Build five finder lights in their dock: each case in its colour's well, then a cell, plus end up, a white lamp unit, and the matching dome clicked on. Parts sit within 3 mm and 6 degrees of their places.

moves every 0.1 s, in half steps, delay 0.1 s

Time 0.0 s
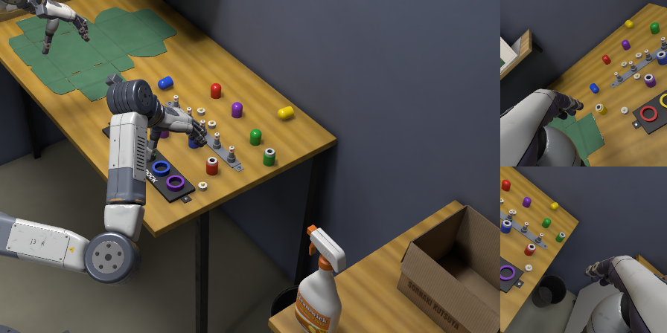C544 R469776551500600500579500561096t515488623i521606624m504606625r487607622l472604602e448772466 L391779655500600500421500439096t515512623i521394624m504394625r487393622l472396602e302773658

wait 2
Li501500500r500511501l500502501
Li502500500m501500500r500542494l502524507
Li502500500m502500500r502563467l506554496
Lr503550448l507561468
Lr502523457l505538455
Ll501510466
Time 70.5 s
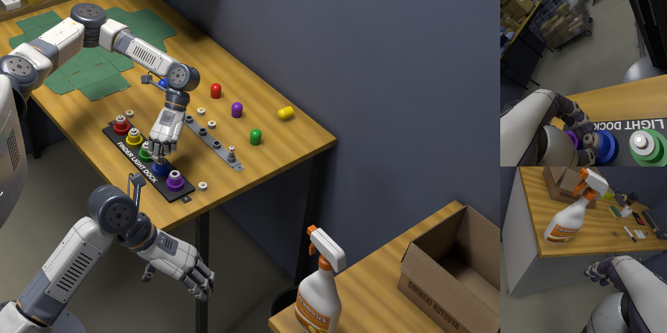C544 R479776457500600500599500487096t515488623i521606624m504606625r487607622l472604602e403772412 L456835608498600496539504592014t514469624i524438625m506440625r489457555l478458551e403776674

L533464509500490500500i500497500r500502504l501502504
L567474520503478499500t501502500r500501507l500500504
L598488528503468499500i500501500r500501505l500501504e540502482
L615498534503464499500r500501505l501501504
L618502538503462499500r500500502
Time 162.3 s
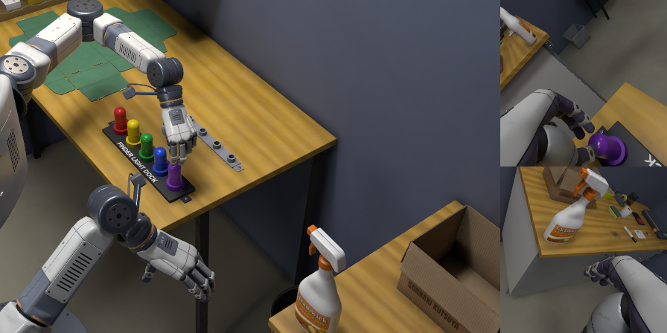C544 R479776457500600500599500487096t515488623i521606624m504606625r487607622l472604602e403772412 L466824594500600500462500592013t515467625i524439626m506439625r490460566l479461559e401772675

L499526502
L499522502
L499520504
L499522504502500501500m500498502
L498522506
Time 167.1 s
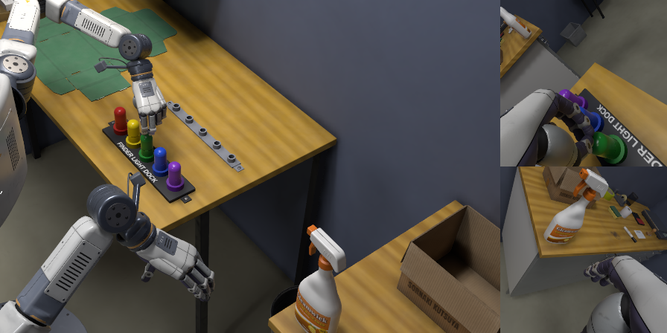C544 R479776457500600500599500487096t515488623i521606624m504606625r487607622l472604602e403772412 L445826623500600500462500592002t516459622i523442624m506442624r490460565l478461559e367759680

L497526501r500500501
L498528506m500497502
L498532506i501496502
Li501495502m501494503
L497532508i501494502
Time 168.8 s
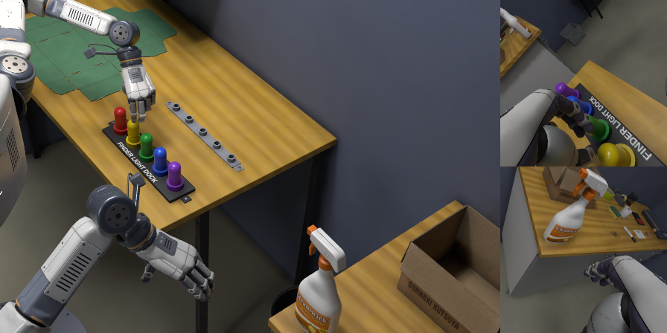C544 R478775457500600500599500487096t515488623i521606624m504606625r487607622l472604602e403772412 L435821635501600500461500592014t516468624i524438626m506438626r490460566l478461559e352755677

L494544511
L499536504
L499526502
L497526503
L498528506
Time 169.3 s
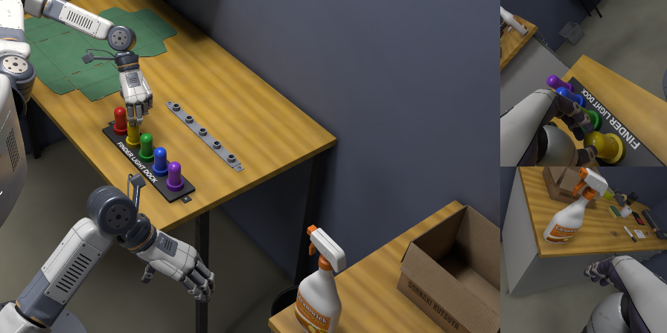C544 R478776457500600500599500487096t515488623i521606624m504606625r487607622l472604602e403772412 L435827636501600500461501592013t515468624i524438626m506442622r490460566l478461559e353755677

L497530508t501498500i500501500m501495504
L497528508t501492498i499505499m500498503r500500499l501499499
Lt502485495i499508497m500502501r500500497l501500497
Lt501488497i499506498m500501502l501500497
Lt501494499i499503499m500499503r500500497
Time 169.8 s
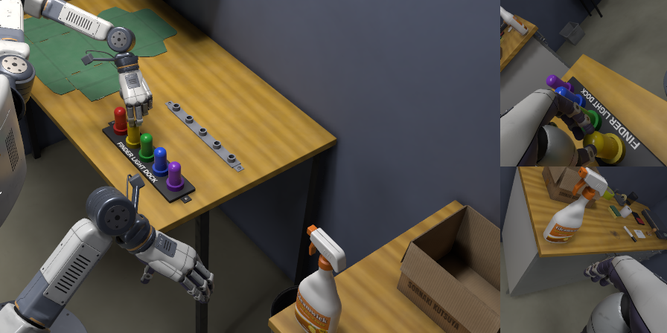C544 R478776457500600500599500487096t515488623i521606624m504606625r487607622l472604602e403772412 L435827636502600500461501592011t515467624i524440625m506441621r490460564l479461557e353755677

Lr500499498l500499498
L497514508t501495499i500502499m500498503l500499499
L498492506t501499500i500499500m500497504r500500501l500500501
L490472516t500503500i500496500m501495504r500500502l500501504
L477454530t500506500i500495500r500500504
L459456549t500501500i500500501m500501500r500500502l500500502
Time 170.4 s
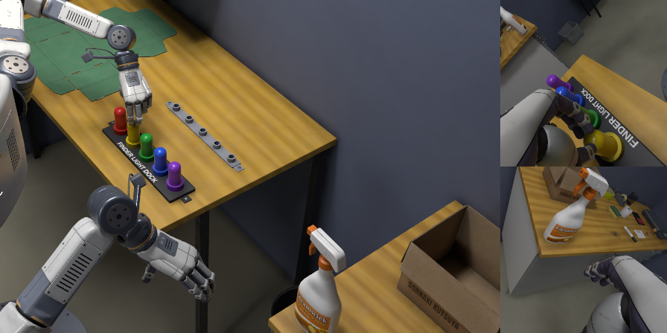C544 R479776457500600500599500487096t515488623i521606624m504606625r487607622l472604602e403772412 L434826637500600500462500592013t515466624i524439625m506437625r490460563l479461557e351755677

L446478564i500502500m500503500r500500502l500500501
L451508561
L469532540
L487542519
L497540508e505512504
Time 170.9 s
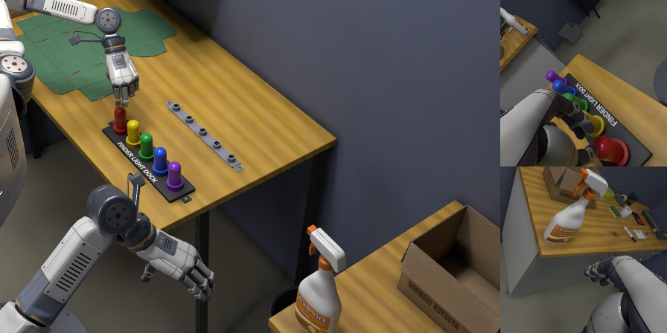C544 R479776457500600500599500487096t515488623i521606624m504606625r487607622l472604602e403772412 L424823650501600500461501592013t515467624i524439625m506439625r490460566l478461560e340753673

L499532502
L499526502
L498526506t500499500m500497502
L497528508t501490497i499505498m500500501r500500498l500499498
L497528508t502480493i499509497m500504500r500500497l501500497
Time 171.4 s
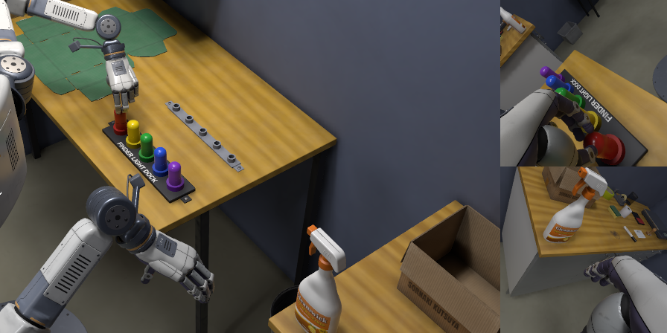C544 R478776457500600500599500487096t515488623i521606624m504606625r487607622l472604602e403772412 L424827650501600500462501592012t515468624i523439625m506442621r490460566l478461560e341755674

Lt503476490i498511496m500507499l501499497
Lt502482494i499508498m500505501r500500497l501499497
Lt501488497i499505499m500503502r500500497
Lt501494499i500502500m500500503l500500498
L497522508t500496499i500501500m500499503r499499499l500500499
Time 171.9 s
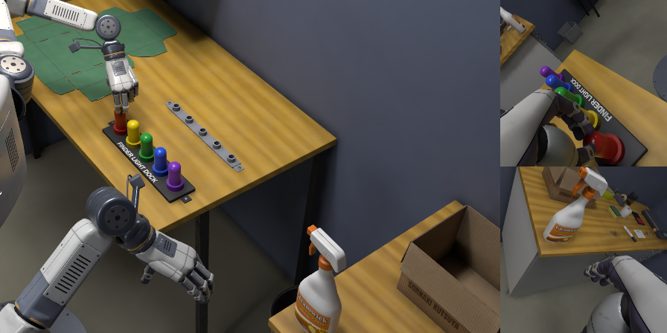C544 R478776456500600500599500487096t515488623i521606624m504606625r487607622l472604602e403772412 L424827650502600500462501592010t515466624i523440625m506441621r491460561l479460555e340755674

L497504508t500503500i500495500m500493504r499499501l500500501
L497478508t500515501i501484501m500482505r500500503l500500503
L498438506t500524501i501478501m500476504r500499504
L496398499t500521501i500481500m500481501r500500502
L483382494r500500502l500500502
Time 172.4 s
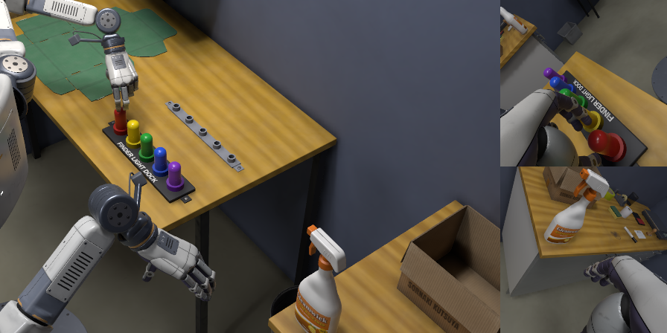C544 R479776458500600500599500487096t515488623i521606624m504606625r487607622l472604602e403772412 L423817651500600500462500592052t515486625i524419626m506419626r490459564l479460557e338753672

L468388493
L465414496
L469440498r500501501l500501501
L482470498
L492488499
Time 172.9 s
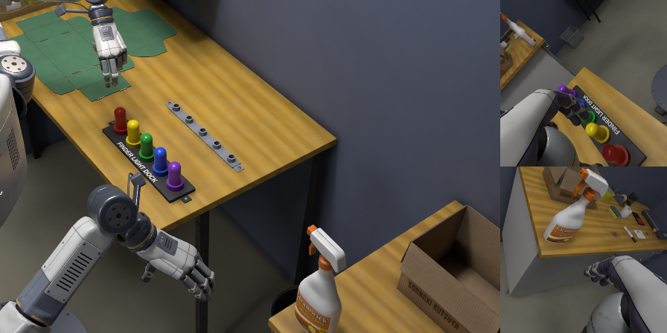C544 R479776457500600500599500487096t515488623i521606624m504606625r487607622l472604602e403772412 L417799650501600500461500592060t515491625i524415625m506416625r490460566l478461559e331751668

Ll501500500
hold
L500502500
hold
hold
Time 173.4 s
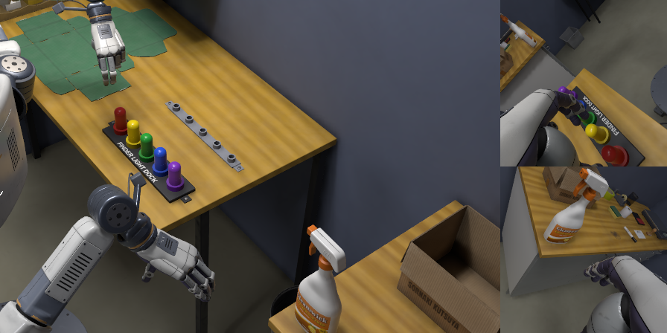C544 R479776457500600500599500487096t515488623i521606624m504606625r487607622l472604602e403772412 L416798650500600500462500592060t515491625i524415625m506416625r490460566l479461560e330751668

hold
hold
hold
hold
hold
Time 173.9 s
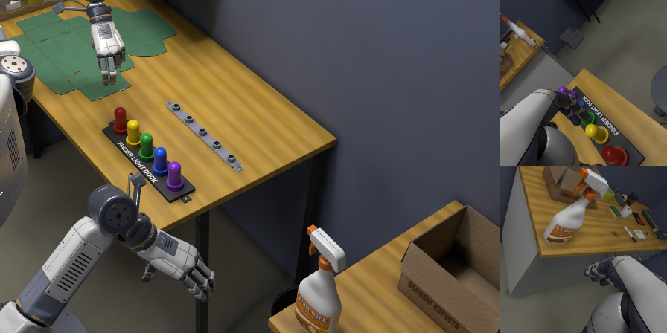C544 R479776457500600500599500487096t515488623i521606624m504606625r487607622l472604602e403772412 L416798650500600500462500592060t515491625i524415625m506416625r490460566l479461560e330751668

done
